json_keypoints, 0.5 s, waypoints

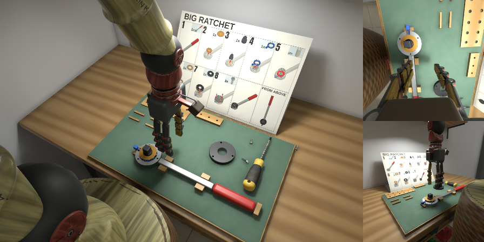R 363 9 99, -1 1 -100, 100 -5 -1, 59. Camera 18 -244 654, 56 35 -75, 47 -88 -6
{"arm": {"points": [364.1, 7.6, 218.9, 323.8, 10.7, 99.2, 402.7, 6.9, 98.6]}}

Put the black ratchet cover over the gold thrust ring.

{"arm": {"points": [427.0, -106.8, 185.6, 369.3, -104.4, 65.9, 483.5, -110.0, 65.3]}}
